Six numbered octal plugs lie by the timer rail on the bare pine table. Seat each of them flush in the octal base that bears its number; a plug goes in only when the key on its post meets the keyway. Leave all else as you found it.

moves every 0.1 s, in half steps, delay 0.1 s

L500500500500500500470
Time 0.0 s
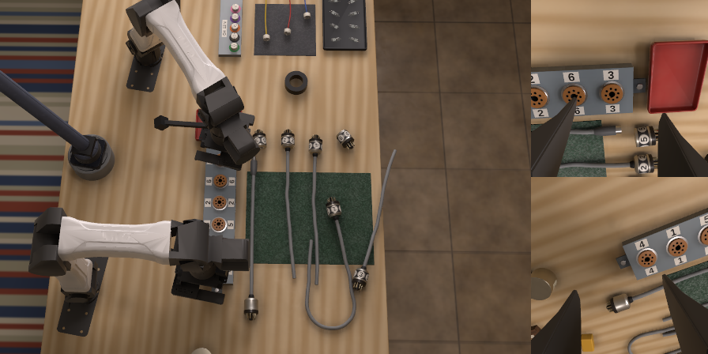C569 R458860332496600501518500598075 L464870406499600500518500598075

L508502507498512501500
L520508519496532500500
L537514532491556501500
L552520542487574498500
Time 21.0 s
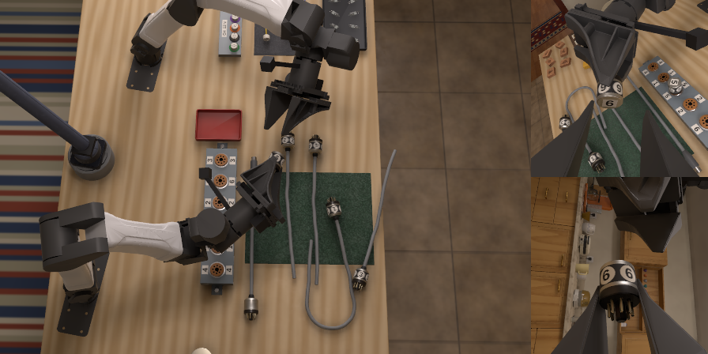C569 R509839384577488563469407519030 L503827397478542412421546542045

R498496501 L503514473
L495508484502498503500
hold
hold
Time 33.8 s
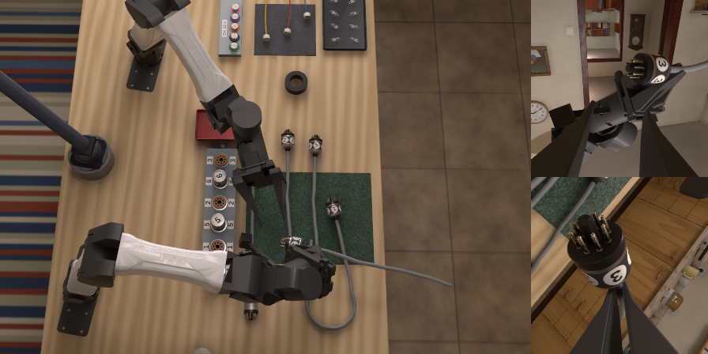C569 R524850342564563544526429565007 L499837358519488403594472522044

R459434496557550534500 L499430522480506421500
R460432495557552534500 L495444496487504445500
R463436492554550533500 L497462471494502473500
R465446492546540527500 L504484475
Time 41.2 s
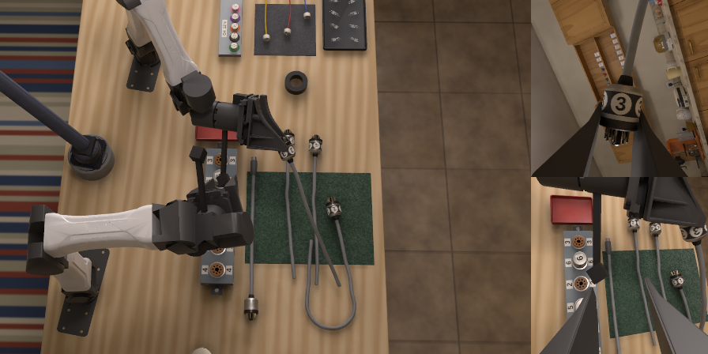C569 R476832373517580558596474508045 L502832392595482475527589538031

R471510514 L399496473444530519500
L406490469435536524500
L404490470434540529500
L413488477440536528500
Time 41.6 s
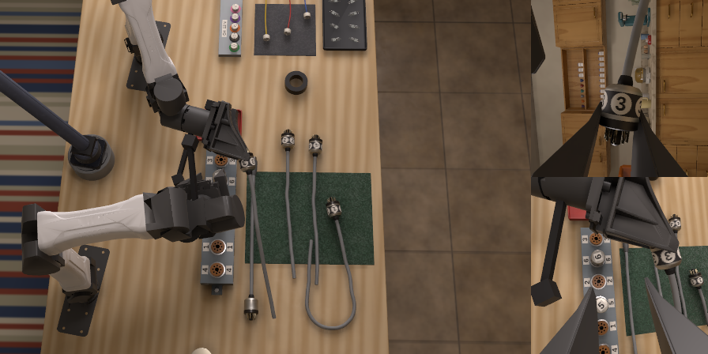C569 R473833375514582555597477509045 L483834386591487460514599499031

L431490484451530524500
L455492494468520516500
L477488500482512508500
hold
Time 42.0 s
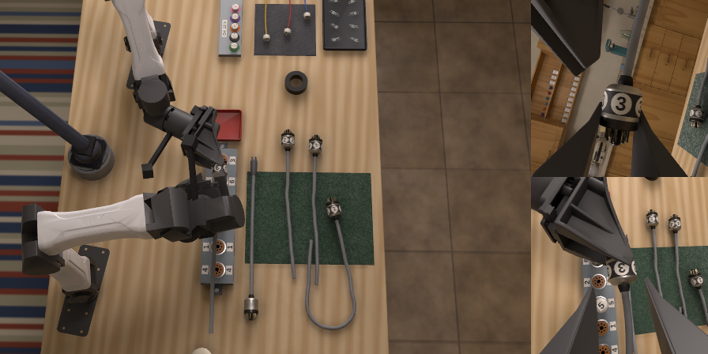C569 R473833375514582555597477509045 L473834384586489450500598478031

L494486501
hold
hold
hold
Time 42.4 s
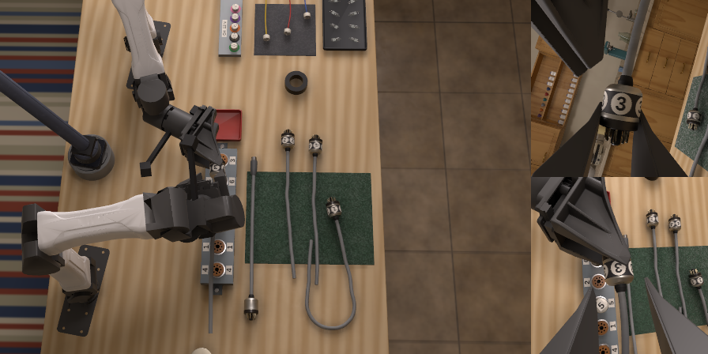C569 R473833375514582555597477509045 L473834384586489450499598478031

hold
hold
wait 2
R499512503499502498500
R504526507500502493500
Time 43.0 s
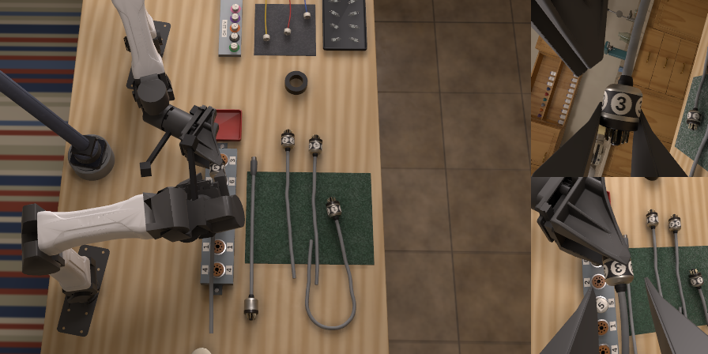C569 R473834375515582555597476509045 L473834384586489450499598478031

R508538514500502493500
R509542520500502493500
R510538522
R507530517
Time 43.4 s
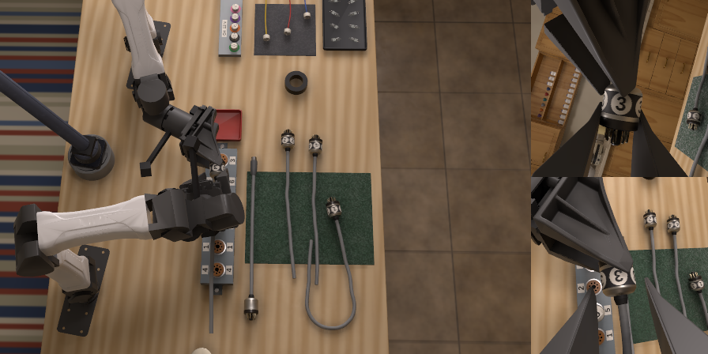C569 R475842378518581555596473508045 L473834384586489450499598478031

R506516510
R500508504498500501500
hold
R500504500498502501460
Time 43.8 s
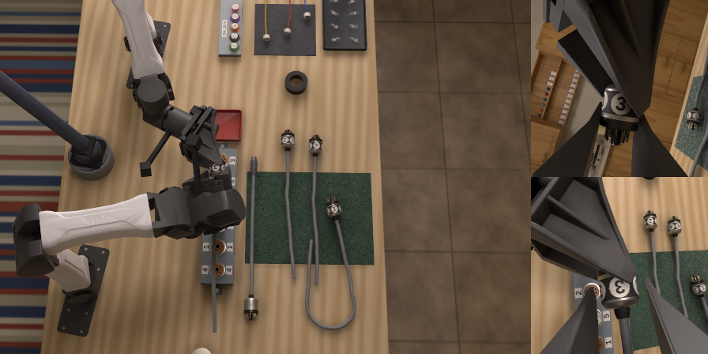C569 R475844380519581555596472508045 L473834384586489450499598478031

R501502502500502500460
R501502502500500500466
hold
hold
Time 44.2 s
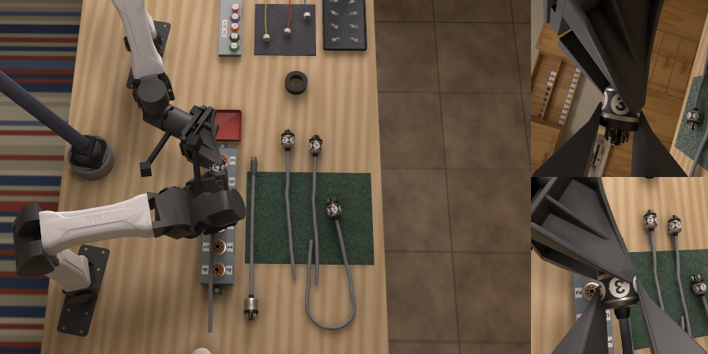C569 R475844380519581555596472508030 L473834384586489450499598478031

hold
hold
hold
L497486502493500500515
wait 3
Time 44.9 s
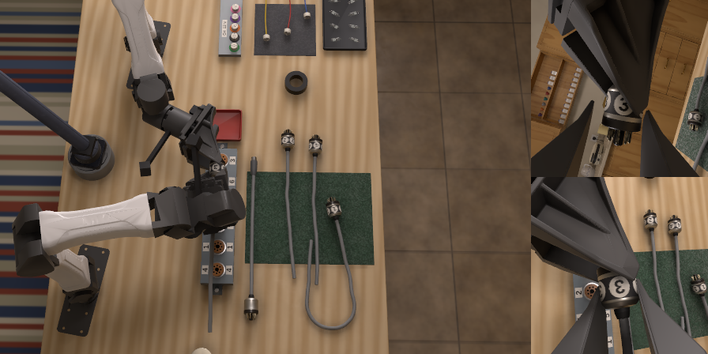C569 R475844380519581555596472508030 L473834384586488450500597477046

R500500500 L490496515
R500494500501500497500 L475506537500500500500
R499492503 L472518548508502502500
L484528540514506504500
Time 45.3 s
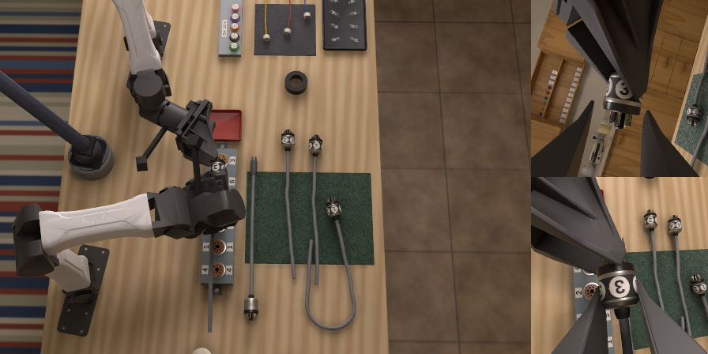C569 R475843379519581555596472508030 L469835389586490449499598479046

L515544510524512509500
L551566473536520518500
L586578464542520529500
L605594481548516539500
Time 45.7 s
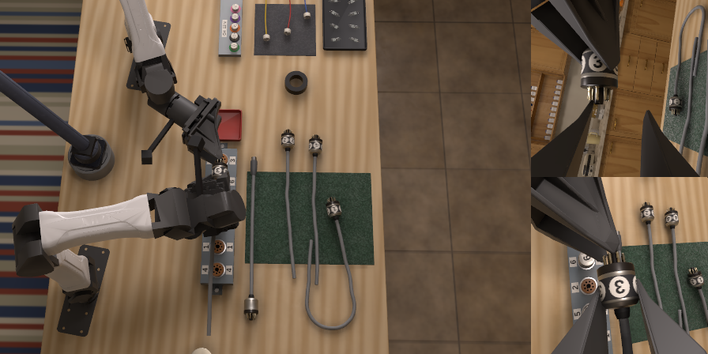C569 R478845376524584549595470504030 L477842386578506438489599495046

R473482534512478497500 L615620515552506553507
R448482562518452494500 L627642556554494566500
R419482584519426489500 L634654596552480578500
R424490572511418475500 L606638615540480585500
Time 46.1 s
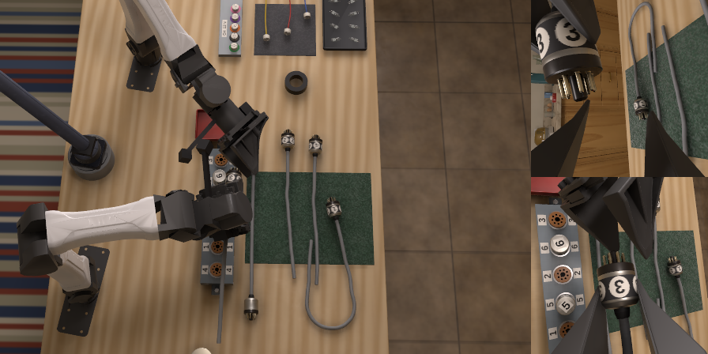C569 R478846380524582552589460521030 L498859390564548440455587520053

R451512540501424465500 L566596610521482587500
R449526536495422464500 L565566613507470584500
R467534535492424458500 L551552612499466582500
R481536532495426455500 L530542608491466584500
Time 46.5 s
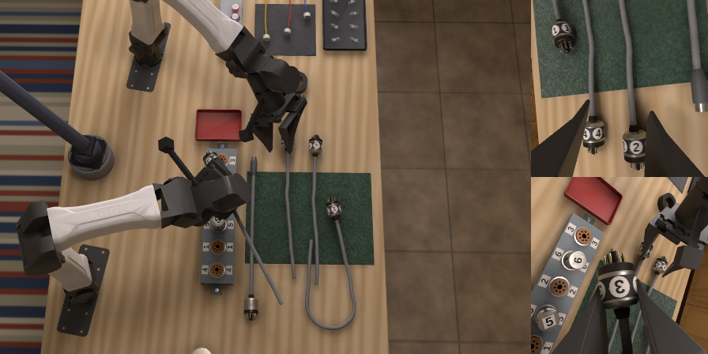C569 R472850387519579559555442561030 L508876411532581451412545517053

R490536527495428452500 L520528595487468577500
R493536525496432449500 L513514574486472564500
R498536524495432447500 L508504546489478541500
R502538527495432447500 L504500523493488520500
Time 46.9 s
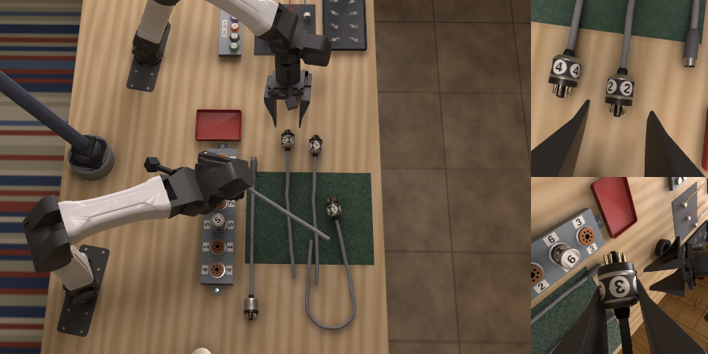C569 R470858391515576563500436577030 L511880426505585447400504498053

R504538528497432446500
R507538528498432445500
R508536530497432444500 L502500499
R511534531497432444500
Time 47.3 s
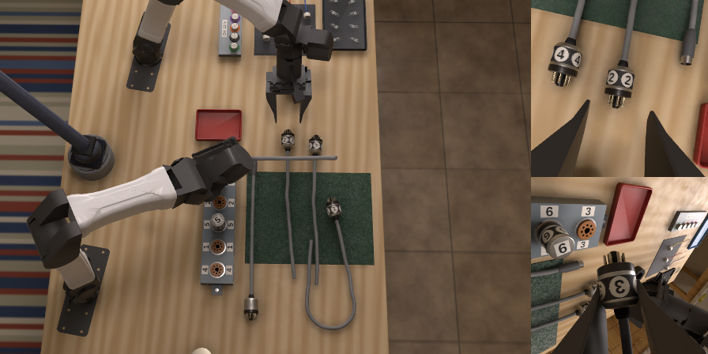C569 R471865396512573567445449566030 L511879427504584446400502496053

R513530534499432443500 L504502502501498502500
R515530538499434443500
R516532539500438444500
R515538538500442449500
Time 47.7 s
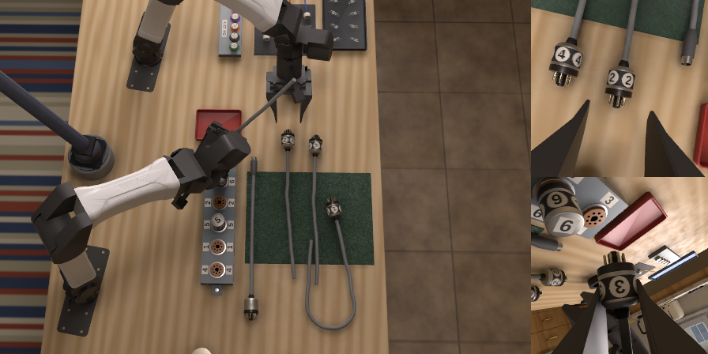C569 R473872402509571570408479533030 L511879427504584447400502496053

R511548531503456461500
R506558522503474477500
R501550513501488490500
hold
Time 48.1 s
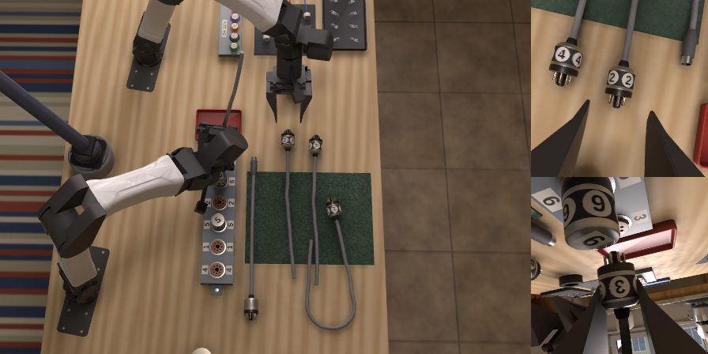C569 R474882406506570571401496513030 L511879427504584447400502496053

R501504506
R503498505
hold
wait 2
R500504504505492497500
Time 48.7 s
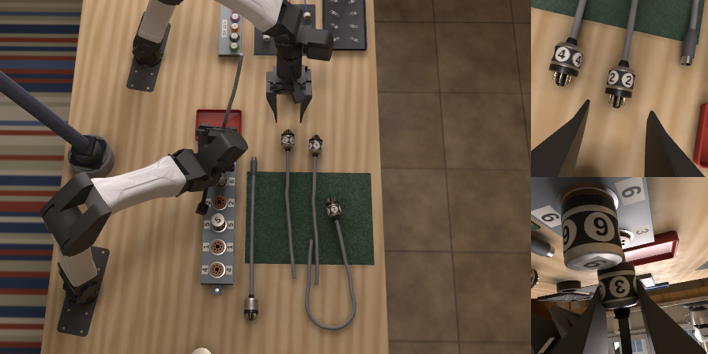C569 R474883406506570571401496513030 L511879427504584447400502496053

R499508503507488496500
R498506504508490498500
hold
hold
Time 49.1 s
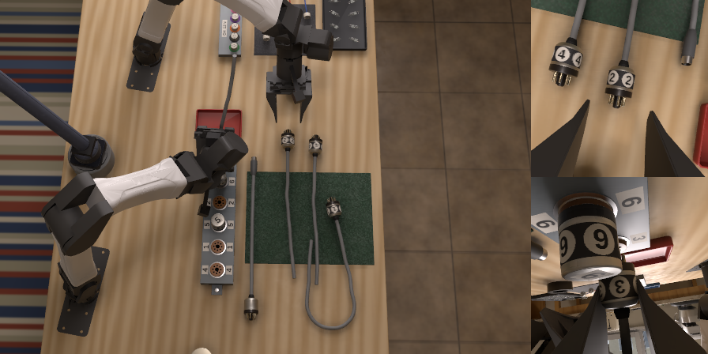C569 R473884406503568574400496507030 L511879427504584447400502496053

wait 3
R508496502502500496500
R511492503
R510494501
R508494502502500496500
hold
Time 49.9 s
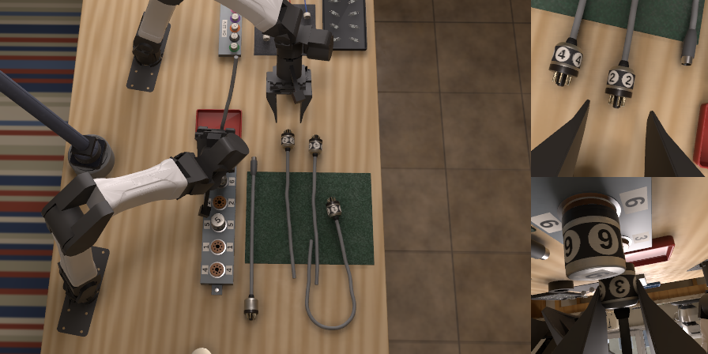C569 R474884406503567574400497508030 L511879427504584447400502496053

R508494502
R508496502
R503502505
R500510504500500500500
R498520497497502502500
R496526493495502503500
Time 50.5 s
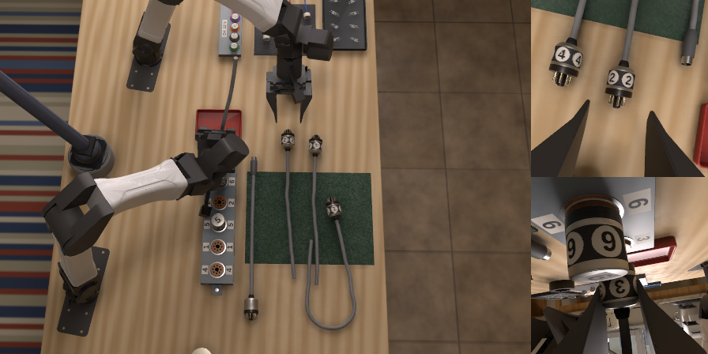C569 R473885406503568574400496508030 L511879427504584447400502496053

R497524490
R495520491
hold
hold
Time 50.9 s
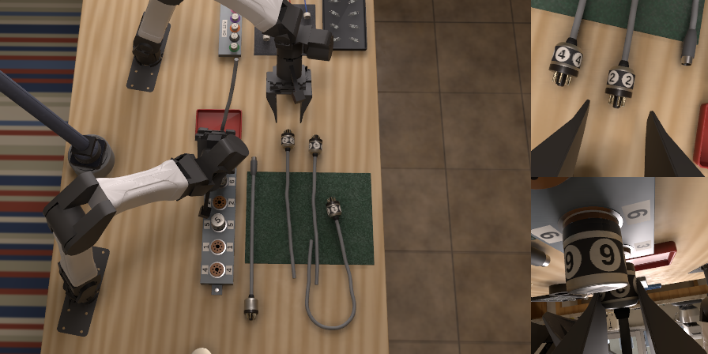C569 R473886406503568574400497508030 L511879427504584447400502496053

R473568460477504516500
R450614430459508528500
R420650398441510541500
R389684363424510553500
R361712324407512563500
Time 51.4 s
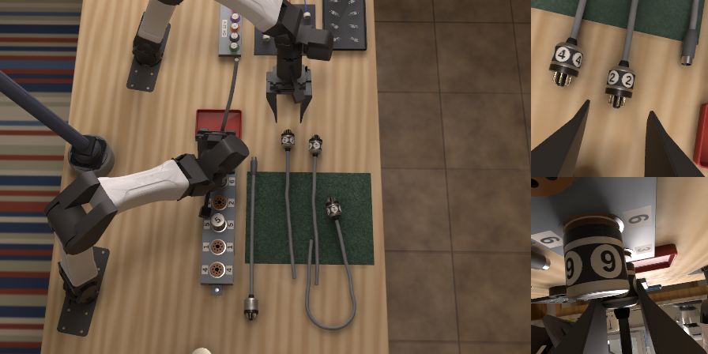C569 R473888405504570571400496508030 L511879427504584447400502496053

R333728296393510571500
R329724292391510572500
R329720292
hold
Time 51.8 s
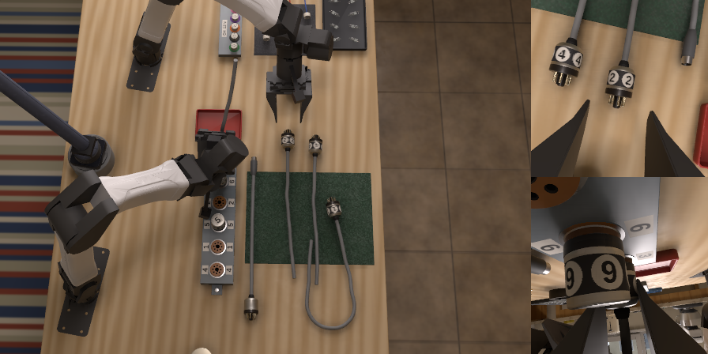C569 R473891404504572569400496509030 L511879427504584447400502496053

R334710300396510572500
R365684338415510561500
R403650380437510548500
R434606422459506533500
R465558463478504517500
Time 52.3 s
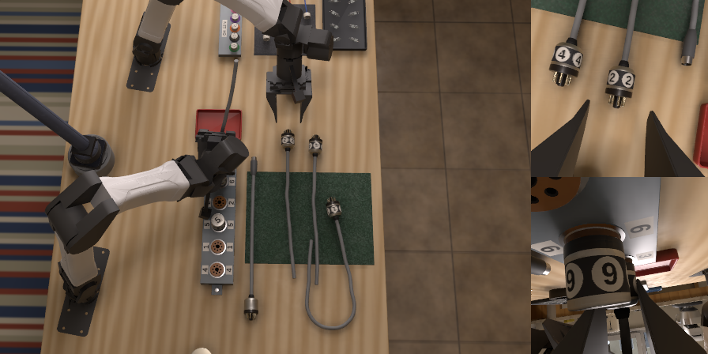C569 R473890405503570572400496509030 L511879427504584447400502496053

R487512494496500505500
R510468517512496493500
R517458522515496489500
R514458524
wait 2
R510480510506498494500
R504498502502500499514
R500500504500498500500
R500500504
hold
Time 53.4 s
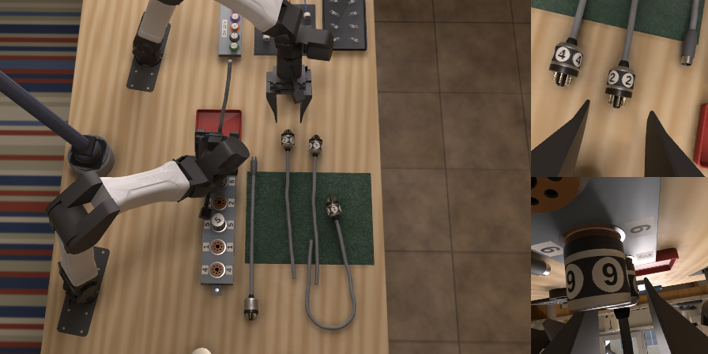C569 R474888406503568574400497507044 L511879427504584447400502496053

R498500501 L502504499
R498490492501500502500 L499514491
R495474480 L501528481500500500500
R496452465 L496544470
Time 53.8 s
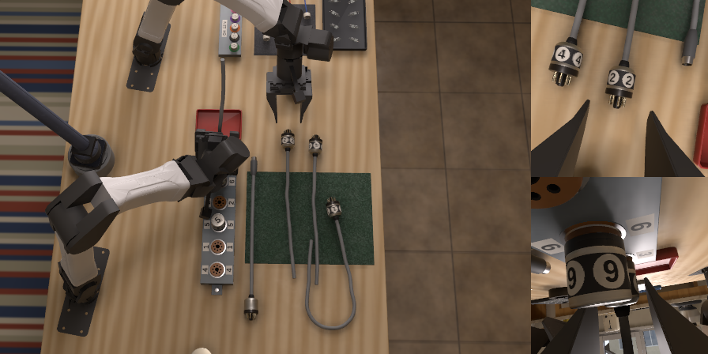C569 R473887405503568574400496508044 L511881426504584446400502496053

R498436460 L493556465501502502500
R499436466503498498500 L493558472
R498448473 L494550482502500503500
R497470483503500498500 L496530493
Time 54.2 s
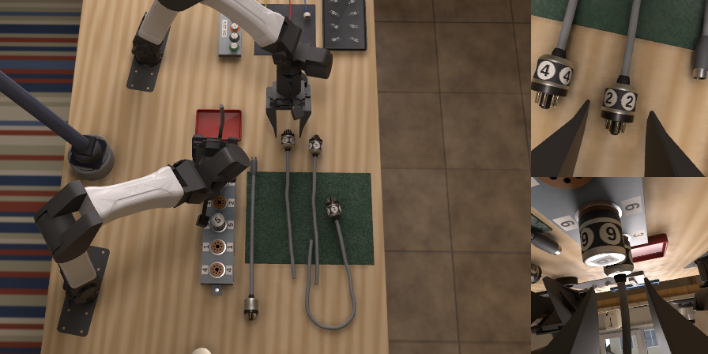C569 R473877398503567574400496507044 L511890420503584446400502497053

hold
hold
L497508499
hold
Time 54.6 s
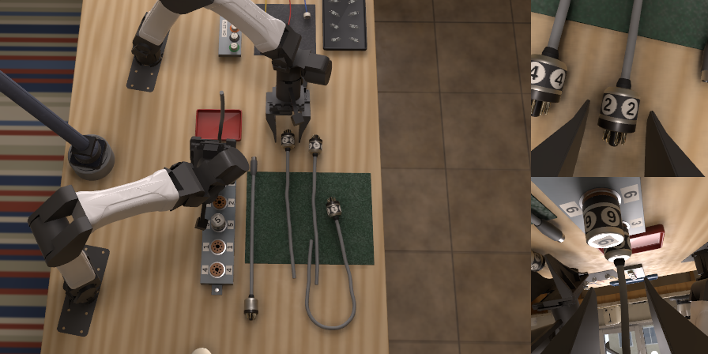C569 R473875396503567574400496508044 L510892420503584447400501497053

hold
hold
hold
L497506499501500502460
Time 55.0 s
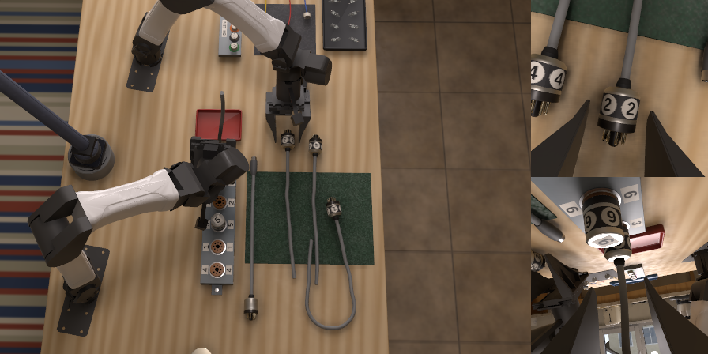C569 R473875396503567574400496508044 L510892420503584447400501497053

L497506499501500502460
L496506498501500502460
L497506499501500502490
R499496498501502502500 L497502499500500500490
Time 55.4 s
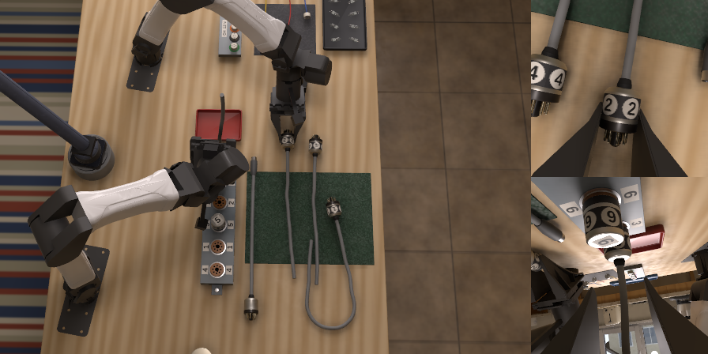C569 R473875396503567574400496508044 L511892420503584447400501497030

R495498496496518509500 L497474495491500501490
R492500491489538518500 L498436492478502499500
R493500483486562527500 L493400481464508498500
R490496483486580531500 L492380470455512498500
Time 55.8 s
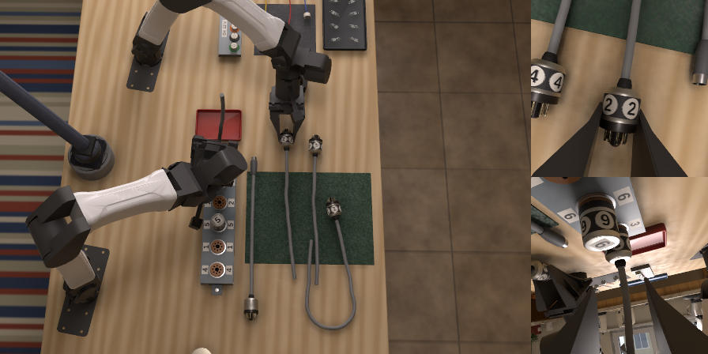C569 R472876395510571570404489525044 L509886419501580440400500497030

R491490484490592531500 L481380444456520500500
R496484489497594527500 L467390420463530500500
R502480492506596522500 L456396408469536499500
R508478493512596516500 L447402408473536502500
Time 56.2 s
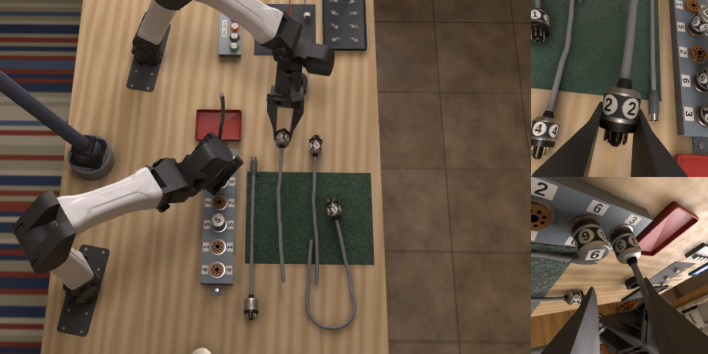C569 R471874392533578553440473576044 L505865407490562422401499513030

R512474493517596513500 L447422424477532504500
R517470493523596508500 L455444443482526506500
R521464492530596504500 L474468467489516504500
R525460490536594498500 L487482485
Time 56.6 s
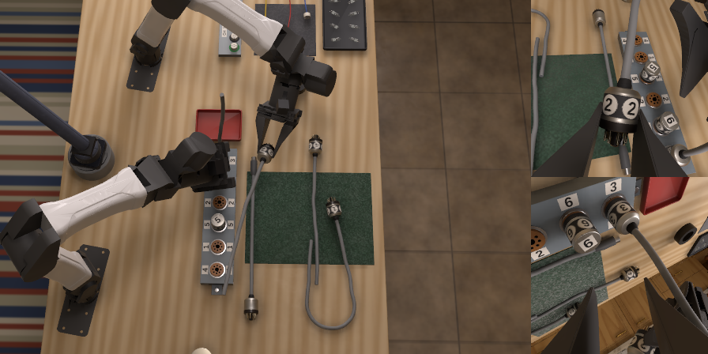C569 R473868391556576534500459591044 L496852394473552419405500531030

R530452487542590492500 L494488494
R531446486546586487500
R539436491549576481500
R547428498548564475500
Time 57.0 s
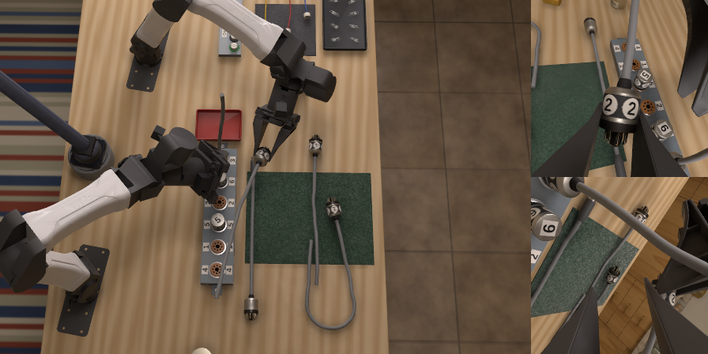C569 R480859389575565514545434560044 L495852393472551419405500533030

R554454501534542478500
R553488504518522487500
R536504507
R520502502
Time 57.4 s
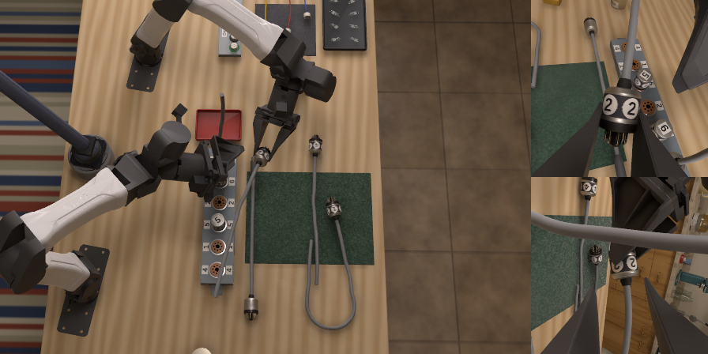C569 R489853389584553506549419534044 L495852393472551419405500533030

hold
hold
R513500499
R523506500503500501500
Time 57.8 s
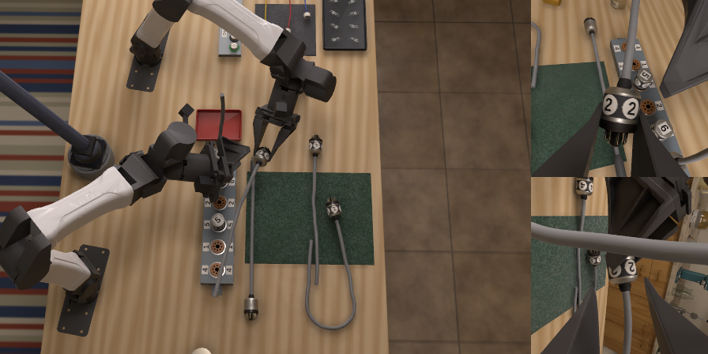C569 R490853389584553506549419534044 L495852393472551419405500533030

R535514501
R540518502503498501500
R541518504
R535512505
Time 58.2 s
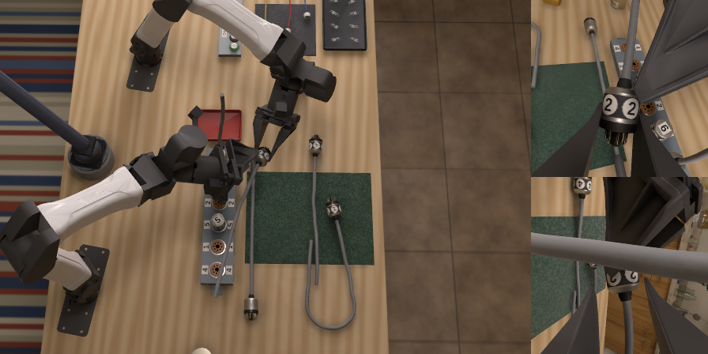C569 R496857389584554506550420533044 L495852393472551419405500533030

R522504506
hold
hold
R505498501501498497460
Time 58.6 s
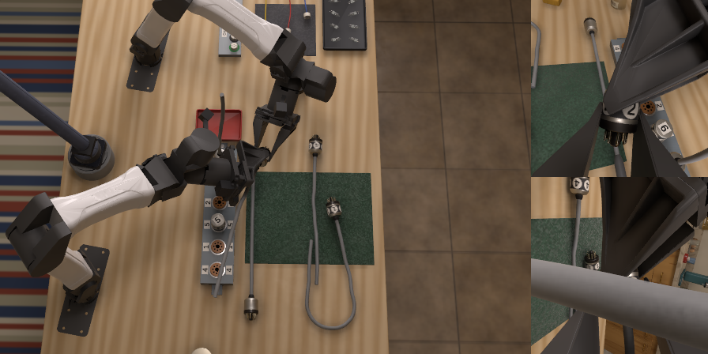C569 R500858389584554506550420533044 L495852393472551419405500533030

R505498501501498497460
R504500502500500500467
hold
R504500500500500500500
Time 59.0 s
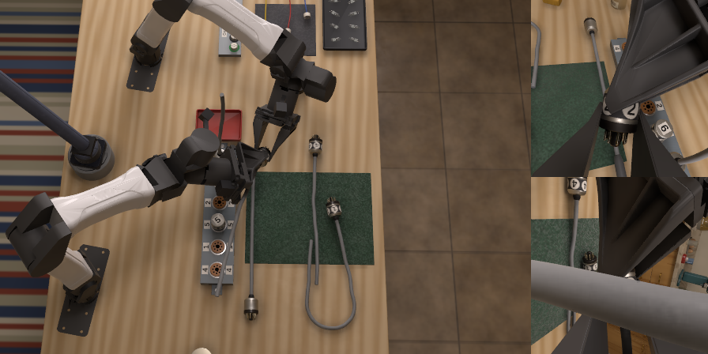C569 R500858390584554507549419533030 L495852393472551419405500533030

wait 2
L498492497496502500515
hold
L495492496
hold
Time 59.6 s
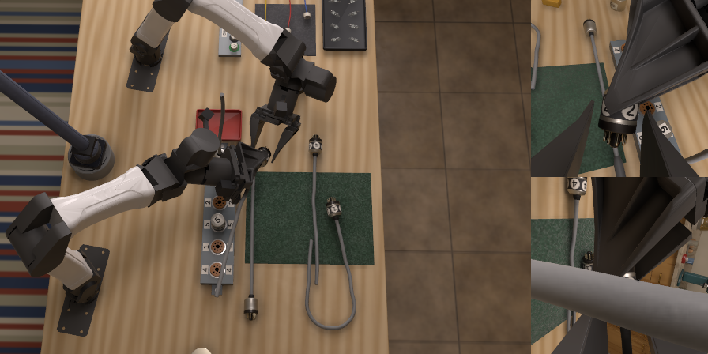C569 R500858389584554507549419533030 L495851393472550418405500533045

R503498501 L505496513500500500500
R503494501501500497500 L518500543502500499500
R502492503 L525504564502498499500
L529504571502498499500
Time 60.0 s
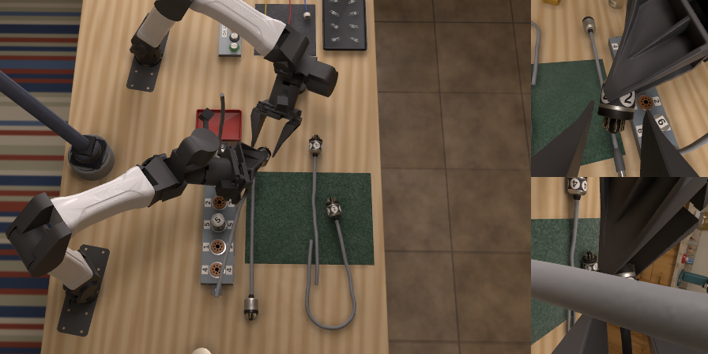C569 R500857390584553507549419533030 L498852400473552419405500532045

R496500498492496498500 L522502554
R482510497476486498500 L513500530
R464522493457474497500 L505500509
R449532488441462497500
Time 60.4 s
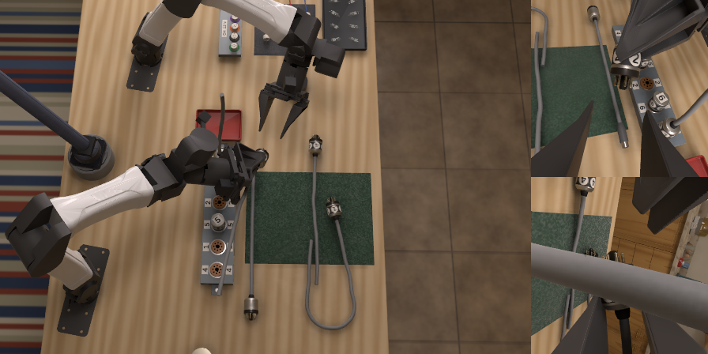C569 R496860389584555506545425549030 L500852407473552419405500532045

R442536480431456496500
R444536475429456497500
R446532471429456497500
R449530467427454498500
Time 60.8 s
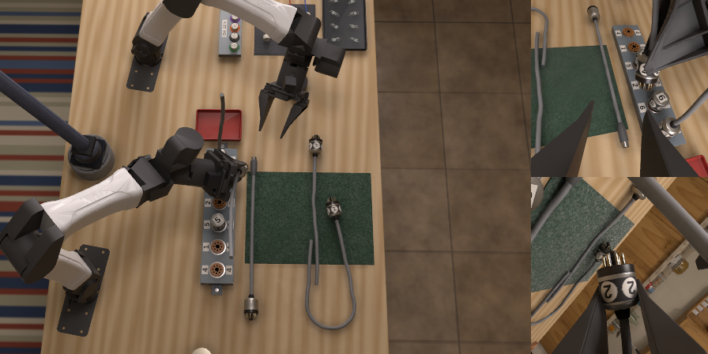C569 R485868385582557505523459588030 L500852407473552419405501532045

R452530465431456496500
R459534466436458498500
R469544470451468499500
R483552482473482497500
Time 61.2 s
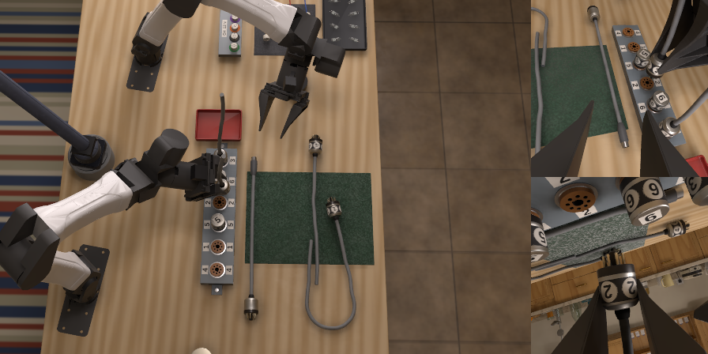C569 R477877379580559504495501600030 L500852407473552419405501532045

R494544494489494497500
R500522500
hold
R503498501
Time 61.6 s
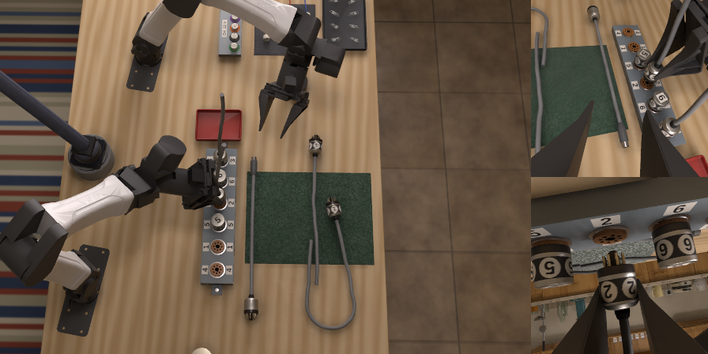C569 R476883378580560503492506600030 L500852407473552419405501532045

R503498501501500497500
hold
hold
hold
